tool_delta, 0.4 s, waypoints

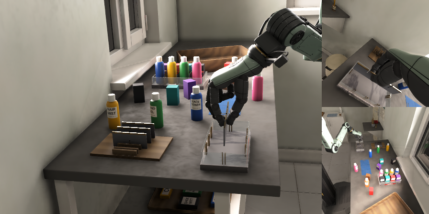R 142 375 938, -7 100 1, -98 -7 21, 0, tips 20 47 148, 31 65 150, 8 65 149, -13 52 67. Base. Camera 482, -2 34 94, 100 6 0

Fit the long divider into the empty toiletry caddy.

R500498505501499501500t501507498i499496498m499496498r500500500 B500500500
